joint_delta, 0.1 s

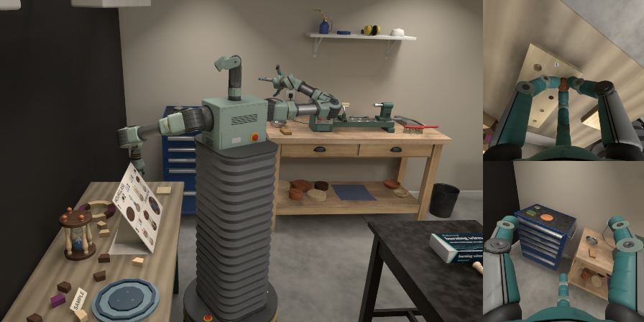R joints 94 114 -65 138 -138 57 -37, 385 -515 586, 96 -19 -19, -24 -92 -30, 142, tips 0 -82 147, 71 41 147, -71 41 147. L joints 65 42 -93 72 -125 78 -47, 531 324 39, 0 0 -100, 53 -85 0, 13, tips 0 15 145, 12 -7 144, -12 -7 144. Torso joints 497. Base. Camera -1510 1016 1014, 76 -53 -37, -56 -83 4

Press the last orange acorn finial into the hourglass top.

L500500500500500500500524t500467475i461522461m538522462 B500500500
